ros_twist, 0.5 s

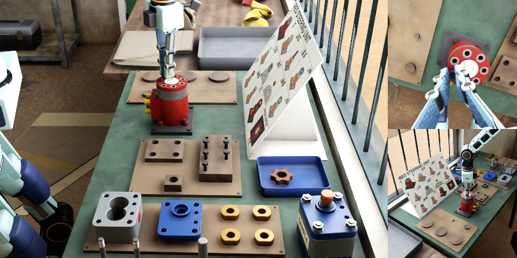R 478 81 969, -1 0 -100, 33 -94 -1, 12. Base. Camera 314 -1095 1527, 16 83 -53, 98 -21 -2

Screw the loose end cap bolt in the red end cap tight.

twist: {linear: {x: 0.000, y: -0.006, z: 0.000}, angular: {x: 0.01, y: 0.00, z: -0.87}}
gripper: {position: 0.007}
cmd_vel: {linear: {x: 0.000, y: 0.000}, angular: {z: 0.000}}
